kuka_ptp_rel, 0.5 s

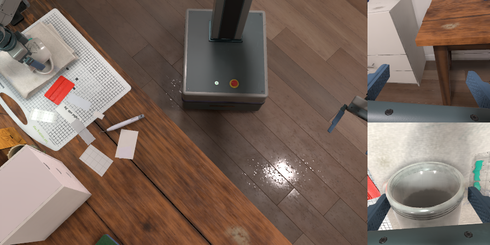R joints -1 57 55 67 -82 -167, 343 -741 63, -13 16 -98, -71 -70 -2, 110. L joints 2 22 89 74 -39 106, 628 299 148, 79 -49 -37, -59 -77 -24, 110. Torso joints 875. Camera 884 -184 1156, -28 -1 -96, -4 100 0

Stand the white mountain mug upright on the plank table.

R: PTP_REL {A1 0.19, A2 -0.06, A3 -0.20, A4 -0.05, A5 -0.18, A6 -0.17}
R: GRIP(70.0)
